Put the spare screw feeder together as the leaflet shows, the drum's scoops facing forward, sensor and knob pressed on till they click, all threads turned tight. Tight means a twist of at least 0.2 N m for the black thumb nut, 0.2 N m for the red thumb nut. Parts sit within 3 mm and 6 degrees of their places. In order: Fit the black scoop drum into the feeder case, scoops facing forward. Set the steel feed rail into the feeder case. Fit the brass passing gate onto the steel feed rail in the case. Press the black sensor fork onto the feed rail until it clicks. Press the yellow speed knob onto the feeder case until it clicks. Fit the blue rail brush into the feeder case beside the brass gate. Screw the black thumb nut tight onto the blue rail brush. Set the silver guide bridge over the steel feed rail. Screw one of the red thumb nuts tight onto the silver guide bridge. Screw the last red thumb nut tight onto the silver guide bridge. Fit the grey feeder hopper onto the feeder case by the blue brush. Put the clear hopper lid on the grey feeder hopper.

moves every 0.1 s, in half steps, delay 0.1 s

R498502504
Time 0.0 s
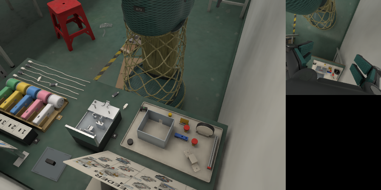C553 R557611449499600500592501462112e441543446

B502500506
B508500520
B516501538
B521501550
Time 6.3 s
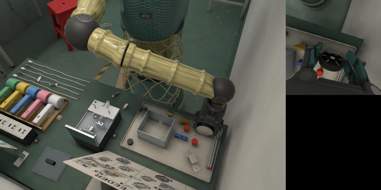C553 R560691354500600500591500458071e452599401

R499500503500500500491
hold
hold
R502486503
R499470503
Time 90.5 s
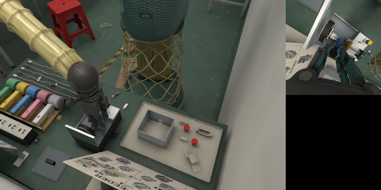C553 R455667352500600500515500599030e374567438

hold
R504482502
R511464498498498501500
R538454489498492501500
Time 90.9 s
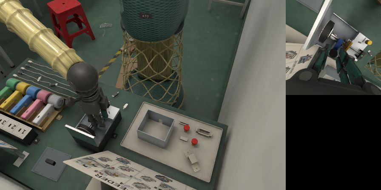C553 R455665352500600500515500599030e375565439

R571460477500488500512e567522435
R601474465500484500500e592532414
R620490457500480500500e611540404
R628502455500478500500e623546403
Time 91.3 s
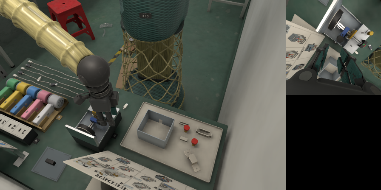C553 R472658346500600500505500600042e389564429

R629512456500478500500e628554407
R629520456500478500500e629566412
R627528458497478499500e630574418
R625536457497478499500e631580427
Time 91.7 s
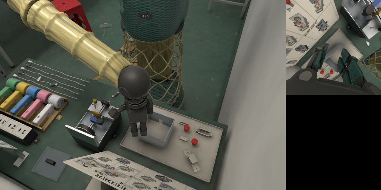C553 R499660336500600501489499599042e413569415

R623540458497478499500e634590432
R619550459497480499500
R614560462497482499500
R601574465497482499500
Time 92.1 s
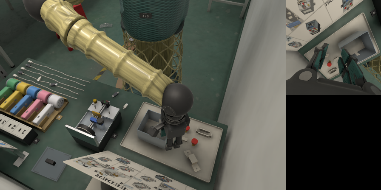C553 R525670327500600501473499596042e438580405

R584580472497484499500
R554572484
R523554495497496499500
R502528499
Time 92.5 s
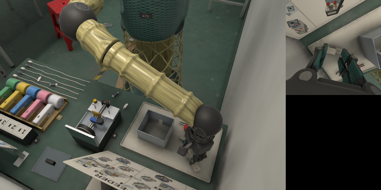C553 R541685322499600501465499594042e453592402

R498508501
hold
R501500502
R500502500
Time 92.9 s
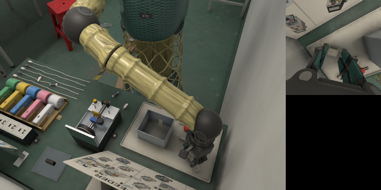C553 R541687322500600500464500593042e452593402

R498510501
R499520503
R501524502
R501522502
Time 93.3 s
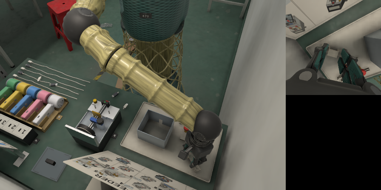C553 R541690322500600500464500593042e453595401

R501512502
hold
hold
R501498502500500500481
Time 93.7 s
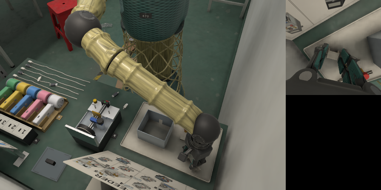C553 R541692322500600500464500593042e453596401

hold
hold
hold
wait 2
R499482503
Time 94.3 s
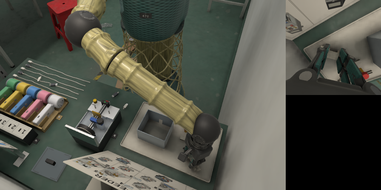C553 R541692321500600500464499593033e453596401

R498462504
R486430511497498499500
R468412521500492500500
R441408534500486500500
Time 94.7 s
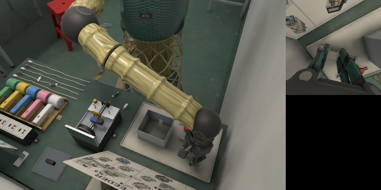C553 R539682323500600499463501593033e447587403

R418422546502480499500
R402438554503476501500
R393452560503474501500
R392466561501472502500
